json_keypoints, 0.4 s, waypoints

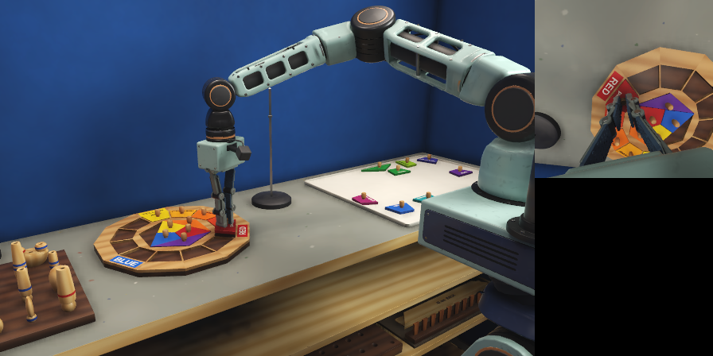R 517 316 53, 1 0 -100, -40 92 -1, 11. Base. Camera -357 744 448, 81 -51 -30, -53 -85 -2
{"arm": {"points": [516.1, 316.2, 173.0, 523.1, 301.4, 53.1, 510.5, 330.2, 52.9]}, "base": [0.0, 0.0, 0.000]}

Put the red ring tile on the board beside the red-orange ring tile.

{"arm": {"points": [517.3, 316.0, 163.1, 521.5, 307.1, 43.1, 513.5, 325.4, 43.1]}, "base": [0.0, -0.3, 0.000]}
